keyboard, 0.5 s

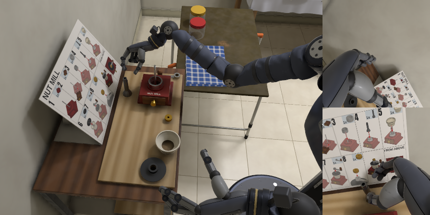R -132 773 787, -32 70 -64, -89 1 45, 37, tips 15 22 124, 23 73 125, 6 75 125, -10 40 66, -21 39 59. L 47 538 233, -60 9 80, 75 -29 59, 96, tips 15 12 123, 21 -106 124, 4 -106 125, -13 -107 122, -28 -104 102. Base. Camera 900, -1 80 61, 100 1 0

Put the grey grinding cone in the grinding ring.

R> a10 f21 s10 x5 thumb 0 5 0 index 0 -3 -1 middle 0 -3 0 ring 0 0 -1 little -1 0 -1
